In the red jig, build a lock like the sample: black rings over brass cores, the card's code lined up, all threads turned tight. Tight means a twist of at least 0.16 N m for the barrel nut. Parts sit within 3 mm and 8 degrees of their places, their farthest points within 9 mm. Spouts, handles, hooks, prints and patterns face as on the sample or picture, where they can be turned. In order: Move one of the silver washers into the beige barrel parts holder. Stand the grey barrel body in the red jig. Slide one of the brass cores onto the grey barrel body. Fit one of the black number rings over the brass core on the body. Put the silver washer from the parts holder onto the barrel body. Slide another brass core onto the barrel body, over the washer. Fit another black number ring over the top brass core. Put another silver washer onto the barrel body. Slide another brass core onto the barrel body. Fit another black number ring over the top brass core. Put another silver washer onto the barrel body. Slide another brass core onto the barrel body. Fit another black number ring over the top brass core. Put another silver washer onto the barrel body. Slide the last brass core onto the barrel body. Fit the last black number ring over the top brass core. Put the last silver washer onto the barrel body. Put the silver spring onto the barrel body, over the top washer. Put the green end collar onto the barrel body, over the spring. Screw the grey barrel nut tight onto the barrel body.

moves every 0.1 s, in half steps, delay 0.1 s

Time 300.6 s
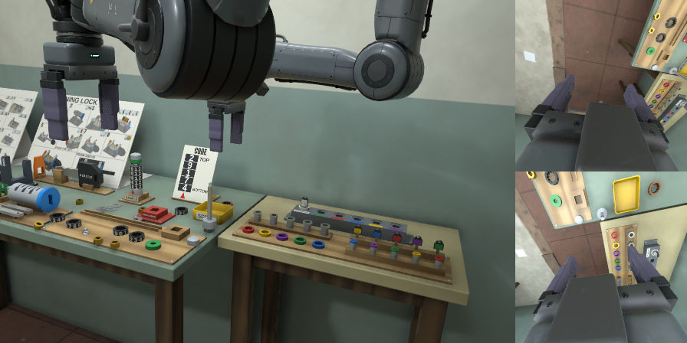C516 R485554485500600500537500593094e556505430 L435534408500600500537500593094e489498338

hold
B500501498
B502502494
B503505487
B505507480
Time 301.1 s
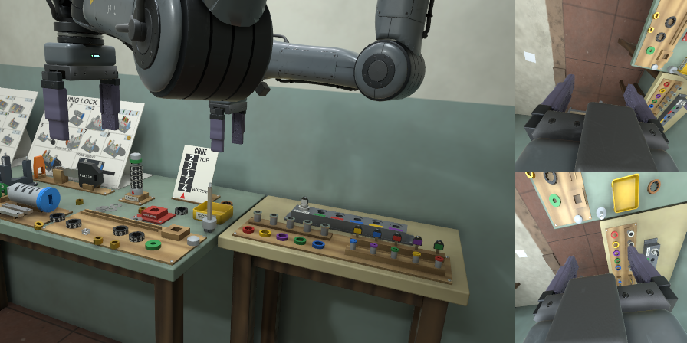C516 R486554486500600500538500592094e556505430 L435534409500600500538500592094e489498339

B506509474
B508512468
B510514462
B511516456
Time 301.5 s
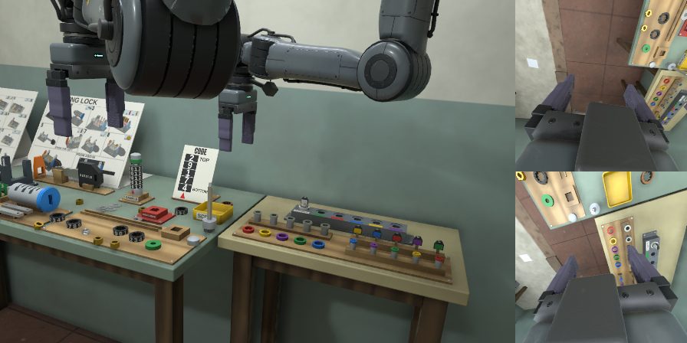C516 R492554487500600500546500589094e557505426 L434534415500600500546500589094e482498340

B512517451
B514519446
B515521441
B516522436
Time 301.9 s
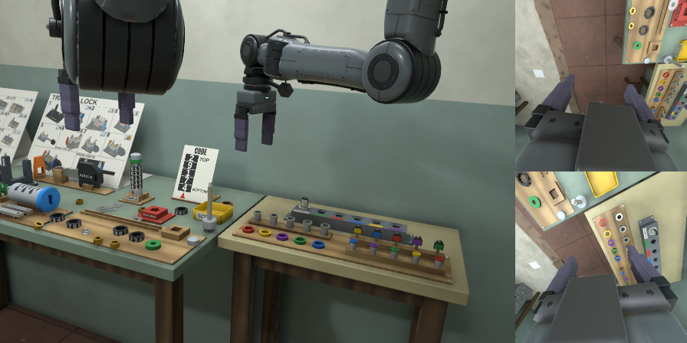C516 R502554489500600500560500580094e557505418 L434534427500600500560500580094e471498345

B517523433
B519525429
B519526426
B520527424
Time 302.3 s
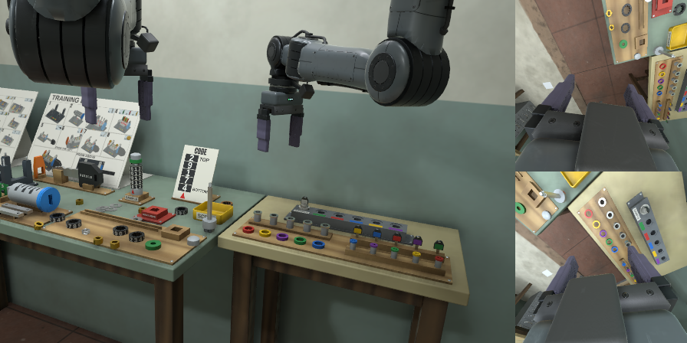C516 R517554489500600500576500565094e556505408 L438534443500600500576500565094e456498354

B521527421
B521528419
B521528418
B521528418
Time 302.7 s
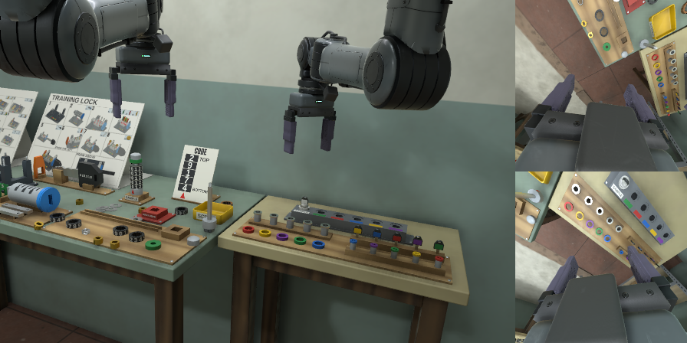C516 R534554484500600500589500545094e552505397 L446534459500600500589500545094e442498369

B522528418
B522529418
B521528419
B521527421
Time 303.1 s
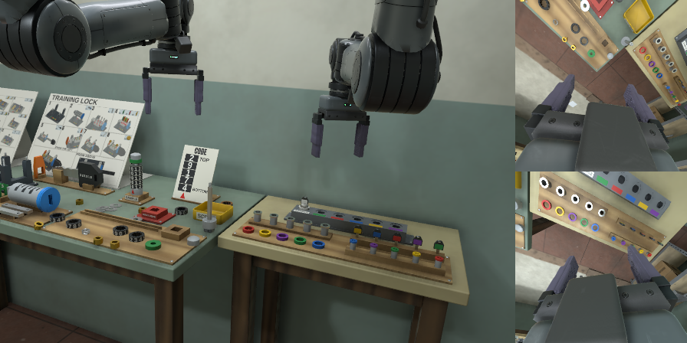C516 R550554476500600500598500520094e544505386 L458534474500600500598500521094e431498388

B520527423
B520527425
B519525427
B518524430
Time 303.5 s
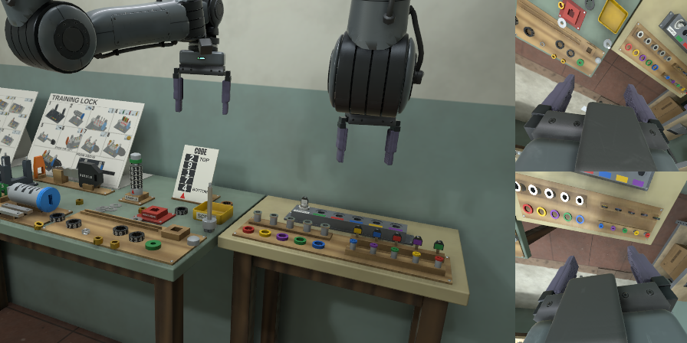C516 R562554464500600500600500497094e535505379 L472534484500600500600500497094e425498407

B516523435
B515521439
B515520443
B514518448
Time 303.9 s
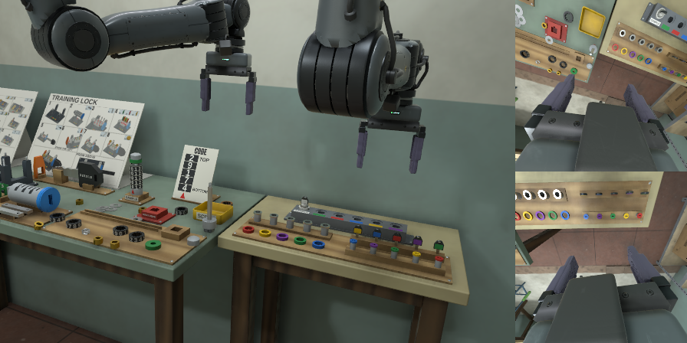C516 R570554452500600500597500477094e526505374 L486534490500600500597500477094e425498424

B512517454
B510515459
B508512465
B507510471
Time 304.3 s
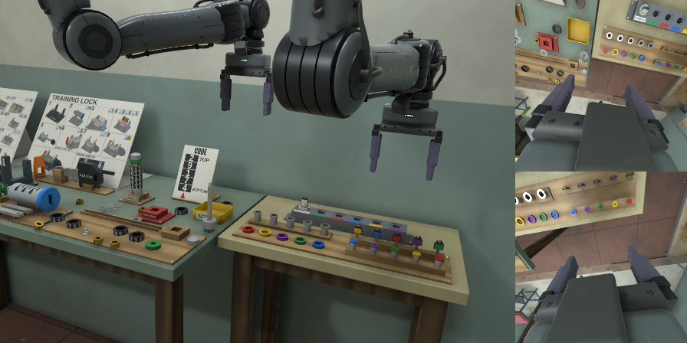C516 R574554444500600500593500463094e519505372 L496534493500600500593500463094e426498437

B506508477
B504506483
B502504490
hold
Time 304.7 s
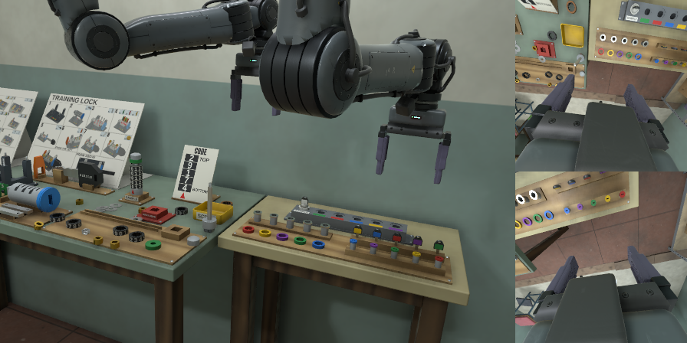C516 R575554439500600500590500457094e516505371 L501534493500600500590500457094e428498443

hold
hold
hold
hold
E506500
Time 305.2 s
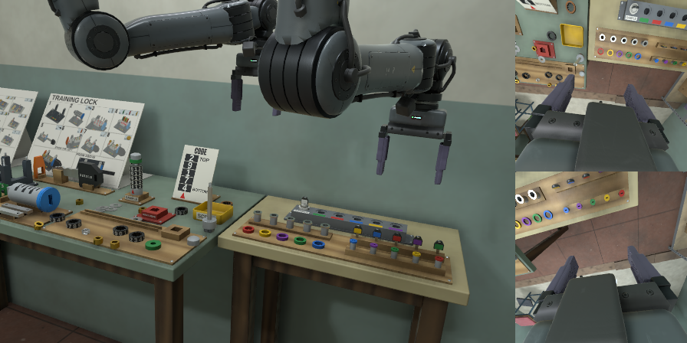C516 R575554439500600500590500457094e516505371 L501534493500600500590500457094e428498443

E523501
E549502
E578503
E606504
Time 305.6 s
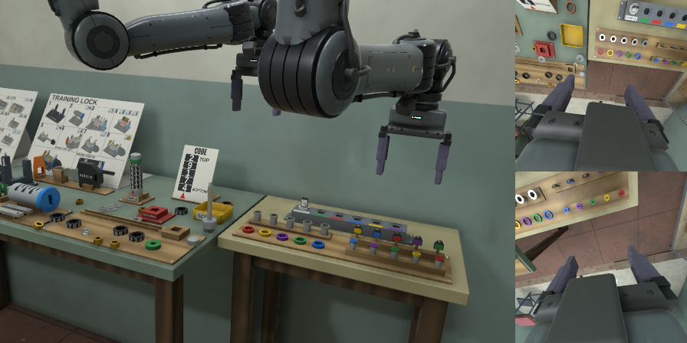C516 R575554439500600500590500457094e516505371 L501534493500600500590500457094e428498443

E630506
E648506
E659507
E663507
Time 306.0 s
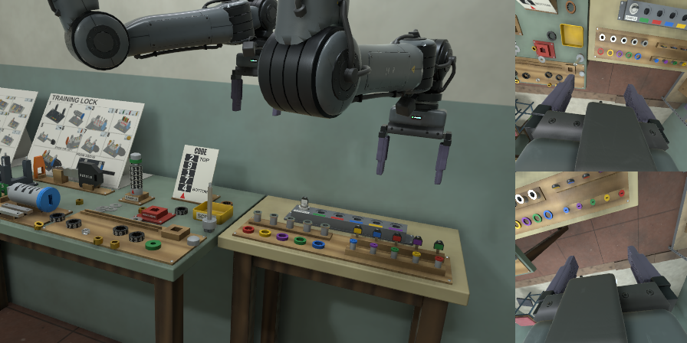C516 R575554439500600500590500457094e516505371 L501534493500600500590500457094e428498443

E659507
E647506
E628505
E604504
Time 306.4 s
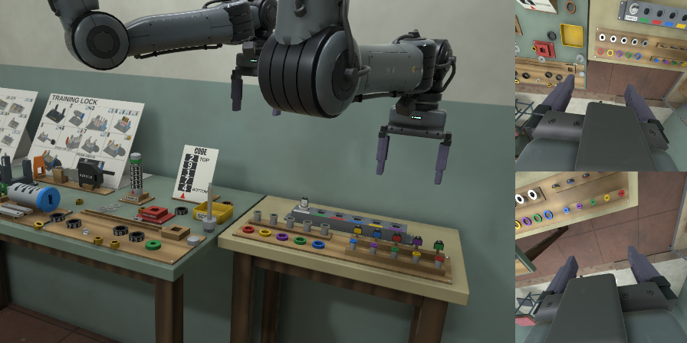C516 R575554439500600500590500457094e516505371 L501534493500600500590500457094e428498443

E575503
E544502
hold
hold
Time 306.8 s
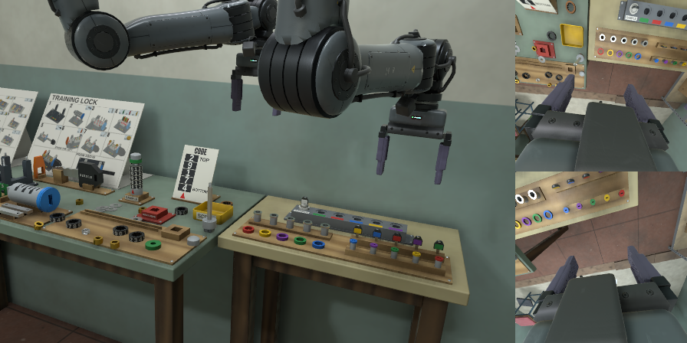C516 R575554439500600500590500457094e516505371 L501534493500600500590500457094e428498443

hold
hold
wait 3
R500510500e500510500 L500510500e500510500
R500528500e500528500 L500528500e500528500
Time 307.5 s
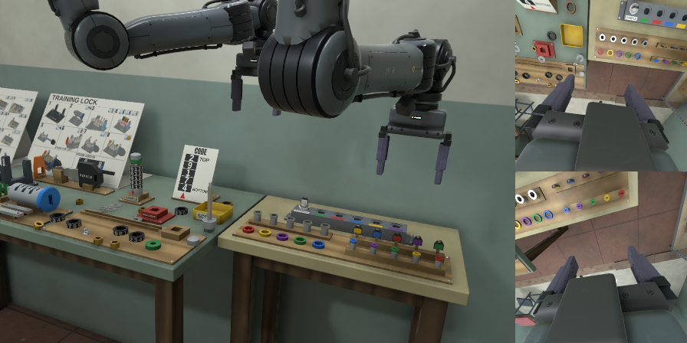C516 R575554439500600500590500457094e516505371 L501534493500600500590500457094e428498443

R500540500e500540500 L498542499e500540500
R500544500e500542500 L500544500e500542500
R500542500e500540500 L500540500e500540500
R500532500e500538500 L500530500e502536501
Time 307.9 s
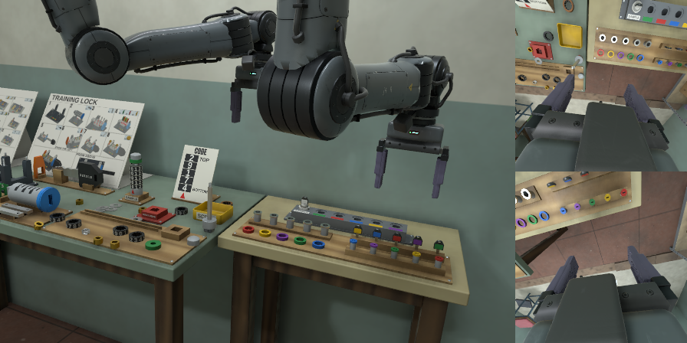C516 R575562439500600500590500457094e516512371 L501542493500600500590500457094e428506443

R500514500e500522500 L500516500e502520501
R500502500
hold
hold
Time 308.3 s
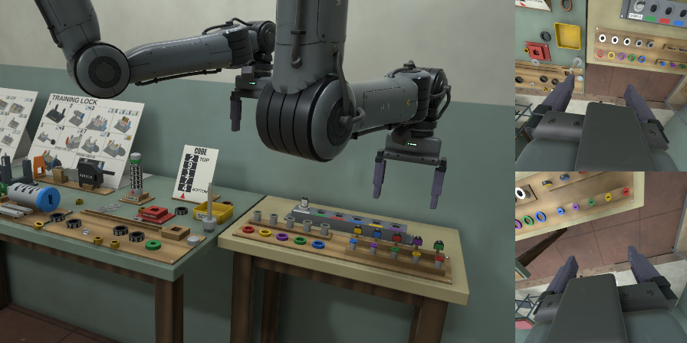C516 R575566439500600500590500457094e516517371 L501546493500600500590500457094e428511443

hold
L486508502
L466518505500500500460
L442532508500500500460
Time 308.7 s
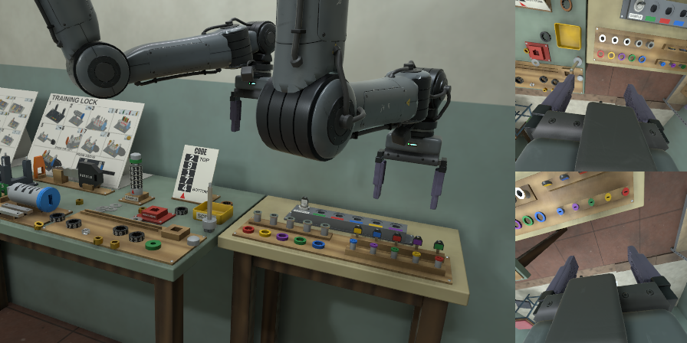C516 R575566439500600500590500457094e516517371 L500547493500600500590500457094e427511443

L426544509500500500460
L416550511
L413552512
L413552512500500500463
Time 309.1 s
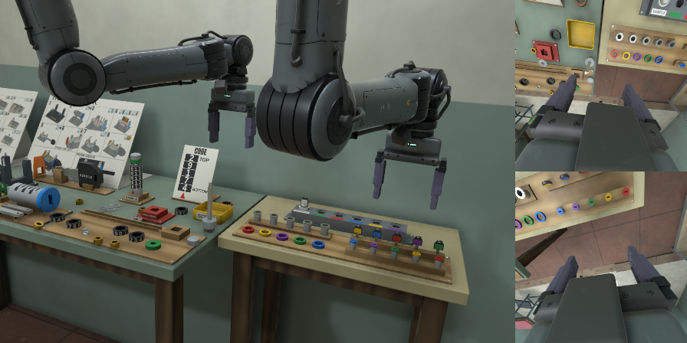C516 R575566439500600500590500457094e515517371 L484556496500600500590500457080e417515437

L414554514
L415554513
L415554513
L415556513
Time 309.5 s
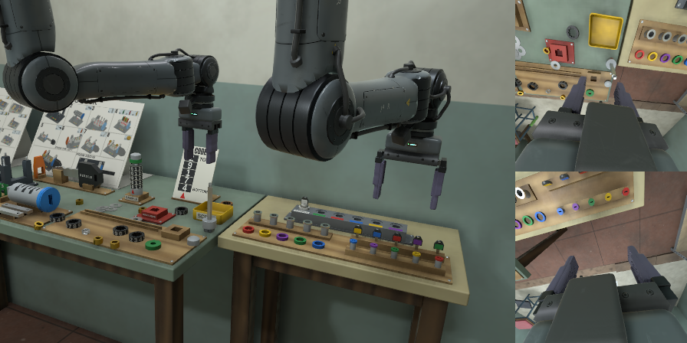C516 R575566439500600500590500457094e515517371 L465568498500600500590499457049e408517428

L416556511
L418556512
L418560512
L420562511
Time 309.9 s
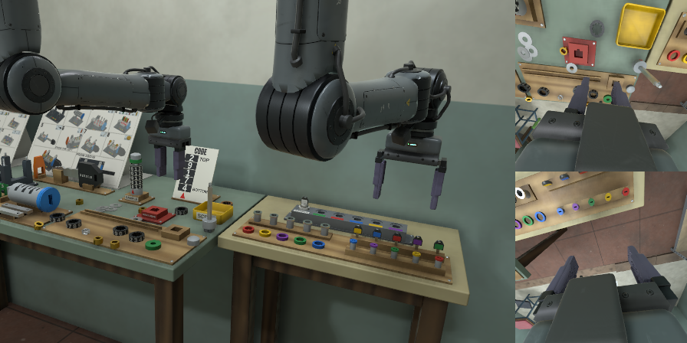C516 R575566439500600500590500457094e515517371 L446580501500600500590499457043e404517421

L425562511
L437560508
L452554507
L473542504
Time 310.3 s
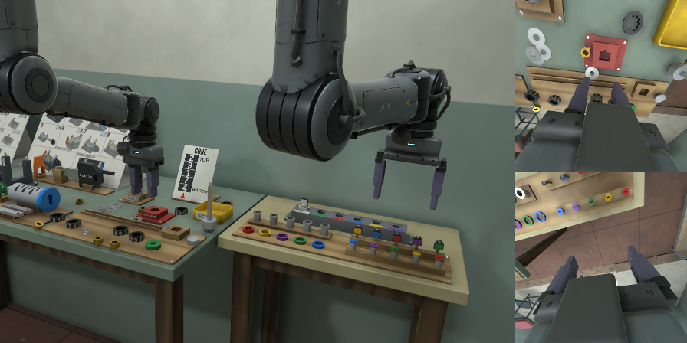C516 R575566439500600500590500457094e516517371 L430594503500600500590499457043e404517419

L489530503
L497516501
hold
L500500500
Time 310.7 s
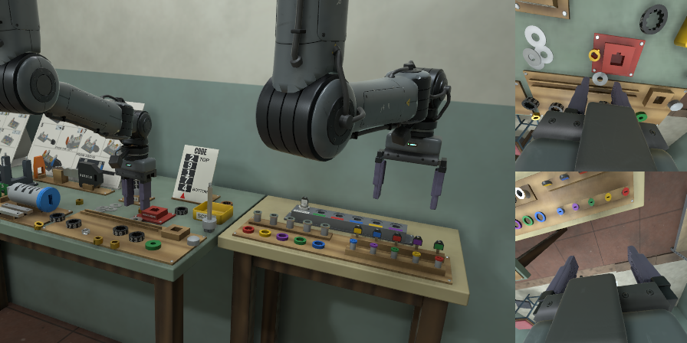C516 R575566439500600500590500457094e516517371 L426601504500600500590500457043e404517421

hold
hold
L498512499502494501500
L498522499502490501500
L498530499500490500500
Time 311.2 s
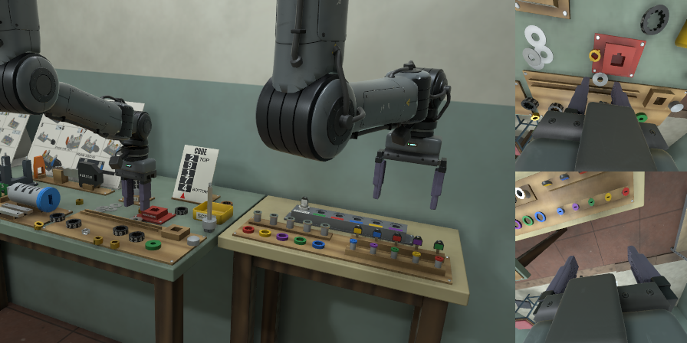C516 R575566439500600500590500457094e516517371 L426603504500600500591500459043e403517421

L497532501500490500500
L498528499
L500520500
hold
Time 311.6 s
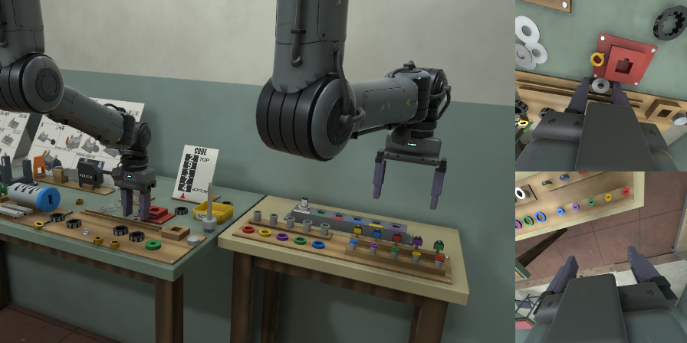C516 R575566439500600500590500457094e516517371 L425609504500600500594500465043e405517423

hold
L500502500500500500460
L500502500500500500460
L500502500500500500460
hold
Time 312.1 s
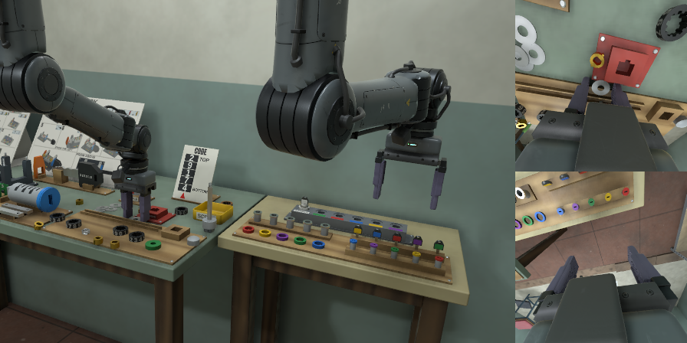C516 R575566439500600500590500457094e516517371 L425610504500600500594500465043e405517424

L498502499500500500464
hold
hold
hold
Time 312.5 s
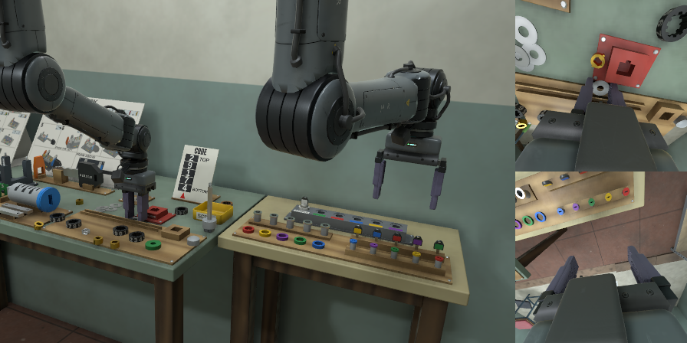C516 R575566439500600500590500457094e516517371 L425610504500600500594500465031e405517424

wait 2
L501486498
L500470496500496500500
L495458493500486500500
L487458486500476500500
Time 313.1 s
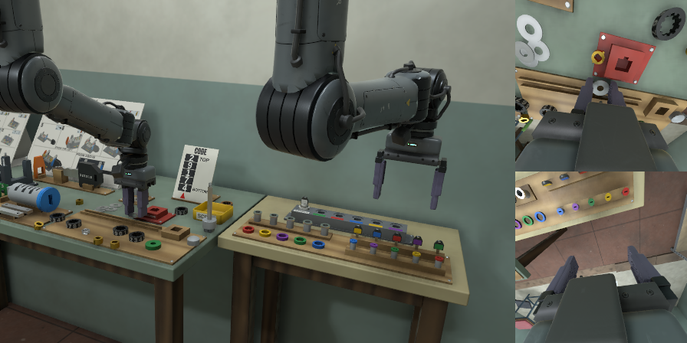C516 R575566439500600500590500457094e516517371 L425606504500600501595500468031e405517422

L473468475500466500500
L460482464500456500500
L456498459500450500500
L456510459500452500500
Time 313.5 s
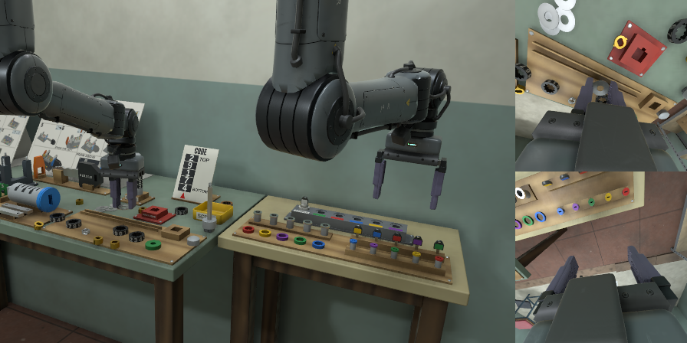C516 R575566439500600500590500457094e516517371 L418600497500600501600500496031e405517413

L462520465500456500500
L468530470499460502500
L479534480499470502500
L489534490500482500500
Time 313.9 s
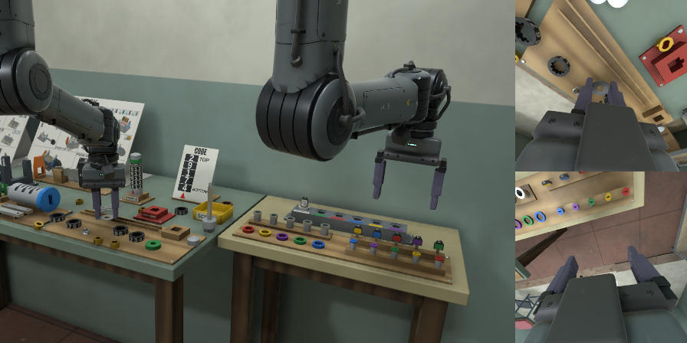C516 R575566439500600500590500457094e516517371 L410605490500600500596500529031e409515406

L496526498
L500516500500498500512
hold
hold
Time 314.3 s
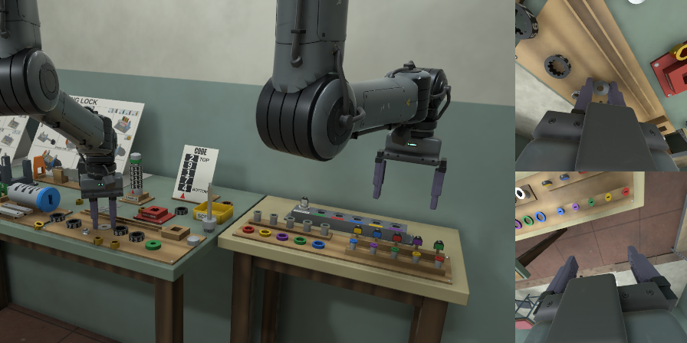C516 R575566439500600500590500457094e516517371 L409610489500600500594500534031e411516408

hold
hold
hold
L500482500
L504462500500504500500
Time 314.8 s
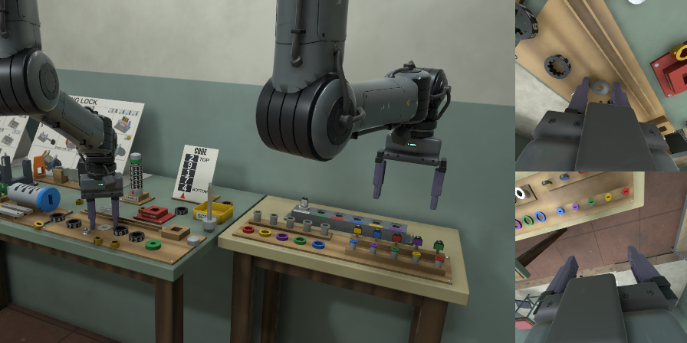C516 R575566439500600500590500457094e516517371 L409609489500600500594500534043e411516408

L524442501500522500500
L543428504500542500508
L555432503500562500500
L561444504500576500500
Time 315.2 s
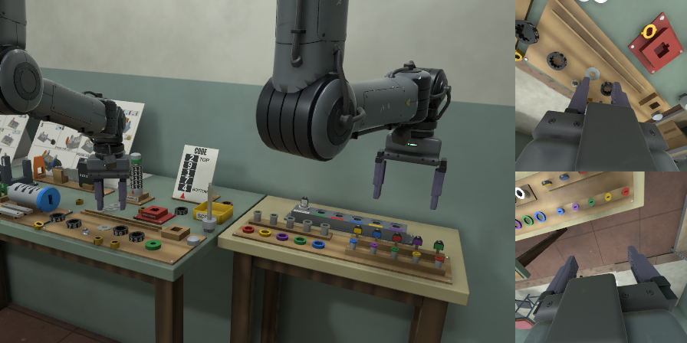C516 R575566439500600500590500457094e516517371 L416596490500600501599500512043e406515404

L565454504500582500500
L568458503500584500500
L570462504498584499500
L572464505498584499500
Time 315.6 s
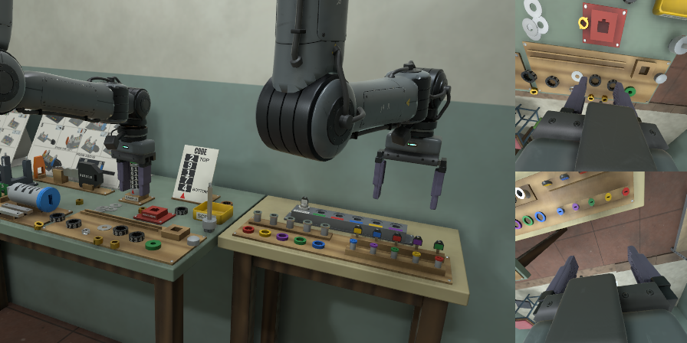C516 R575566439500600500590500457094e516517371 L431585490500600501587501450051e398515406

L573468506500584500500
L572470505500584500500
L573472506500584500500
L576474505500582500500
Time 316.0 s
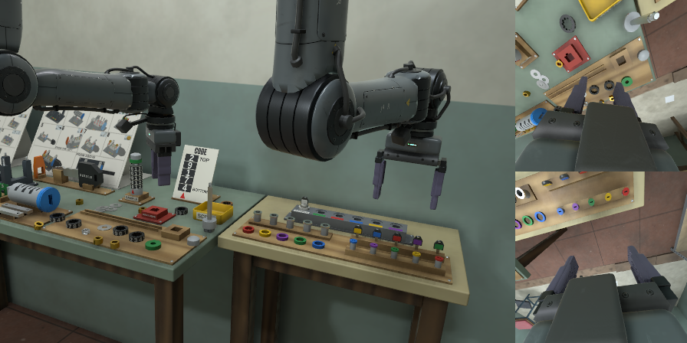C516 R575566439500600500590500457094e516517371 L447578491500600501538501407051e399517414

L579478504498582499500
L579480504498578499500
L578482506500560500500
L572486505500540500500
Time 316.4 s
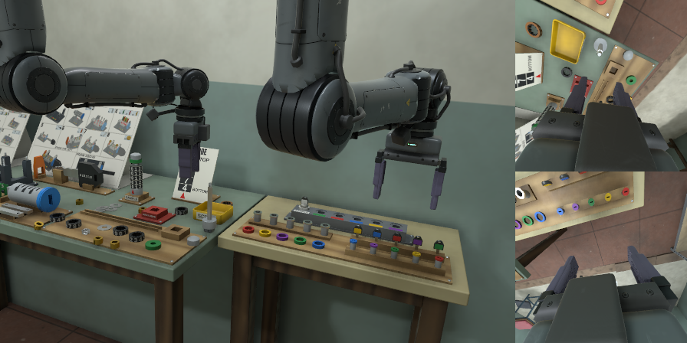C516 R575566439500600500590500457094e516517371 L464573492500600500478500402051e407517422

L555492503500520500500
L535498502500506500500
L517500502
L506500501
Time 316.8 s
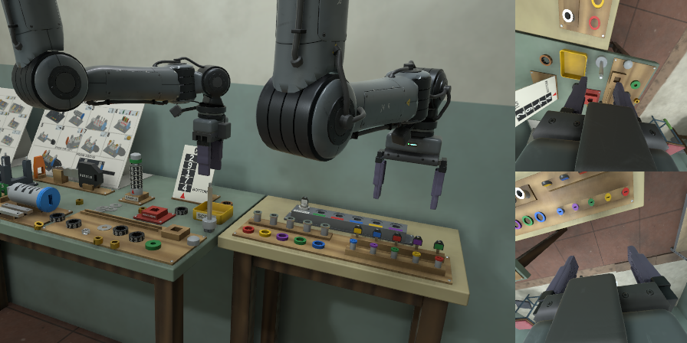C516 R575566439500600500590500457094e516517371 L475572493499600500465500406051e413516429

hold
hold
hold
L498520499498504499473
L496540498498508499500
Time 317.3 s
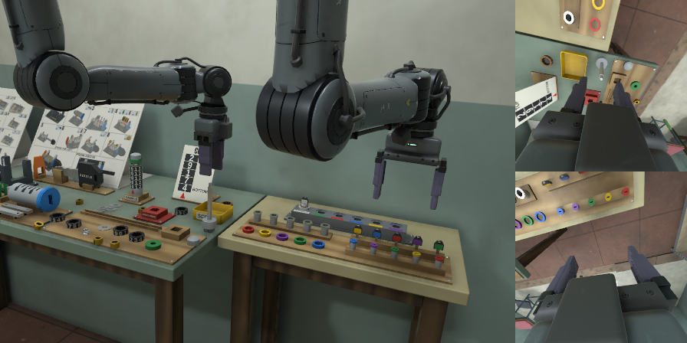C516 R575566439500600500590500457094e516517371 L475572493500600500465500406051e413516429

L496554498
L500560500
L500550500
L500532500
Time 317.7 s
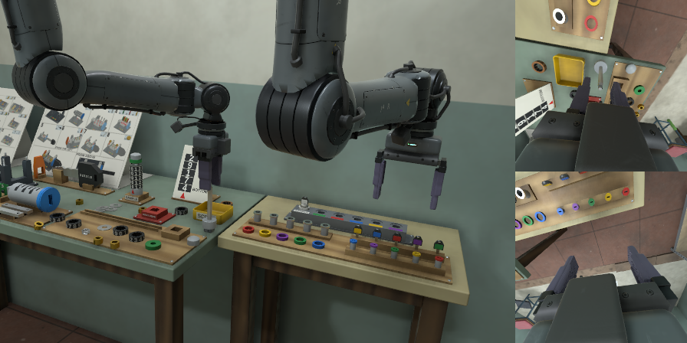C516 R575566439500600500590500457094e516517371 L475583493500600500462499408032e411516433

L500516500501500498500
hold
hold
L500500500500500500477
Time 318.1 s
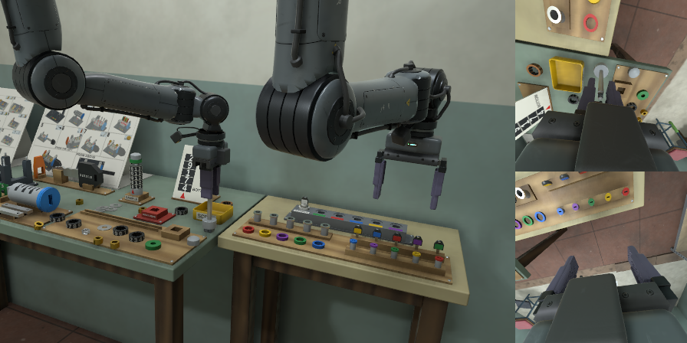C516 R575566439500600500590500457094e516517371 L475588493501600500462500408024e410516434

hold
hold
hold
hold
hold
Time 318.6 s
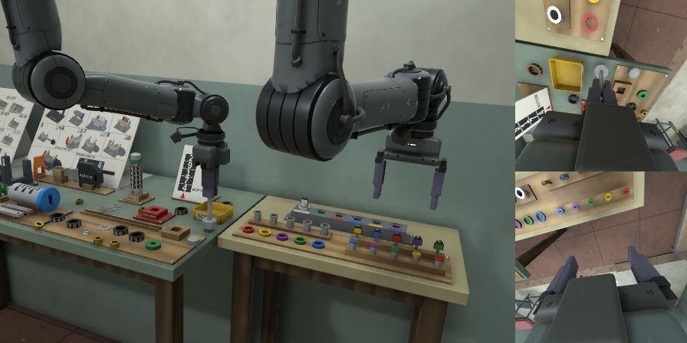C516 R575566439500600500590500457094e516517371 L475588493501600500462500408009e410516434

hold
hold
L500482500
L500464500500494500500
L496450503500474500500
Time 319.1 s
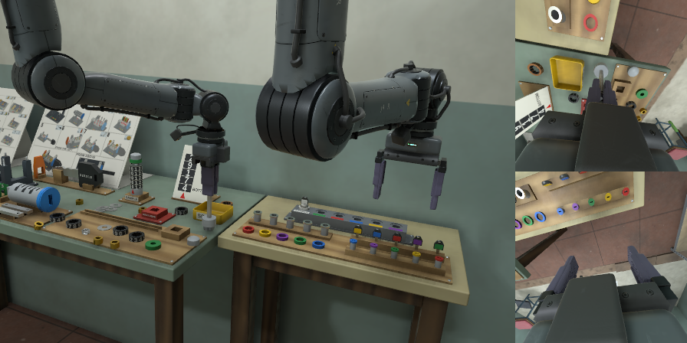C516 R575566439500600500590500457094e516517371 L475585493501600500462500407009e410516434

L487440507500450500500
L478448511500430500500
L473464513500418500500
L469474516500414500500
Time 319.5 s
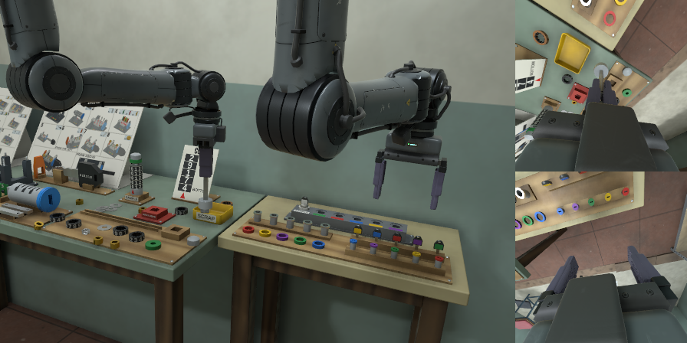C516 R575566439500600500590500457094e516517371 L471574495501600500505500400009e411517428

L467478517500414500500
L463482519500414500500
L462488521500414500500
L461492518499414502500
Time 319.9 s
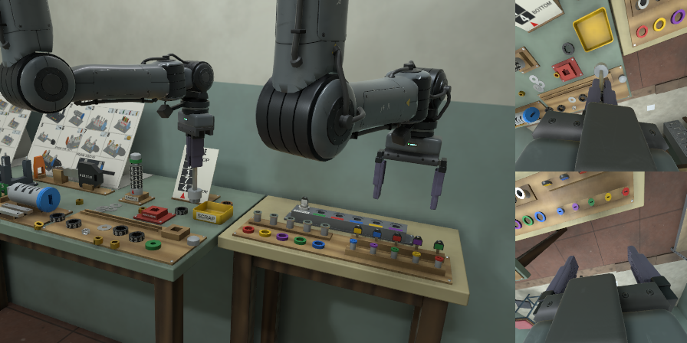C516 R575566439500600500590500457094e516517371 L463570499501600500566500425009e408517427

L461492518499414502500
L461494518500414500500
L461496518500414500500
L461498518500414500500
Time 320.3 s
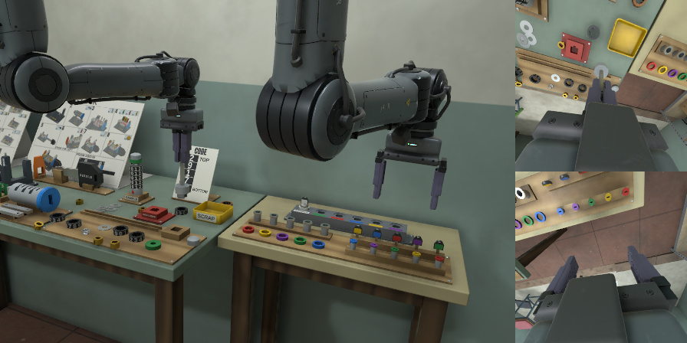C516 R575566439500600500590500457094e516517371 L455568503500600500598500483009e405517427

L462500521500414500500
L462504521500414500500
L460506520500414500500
L461510518499414502500
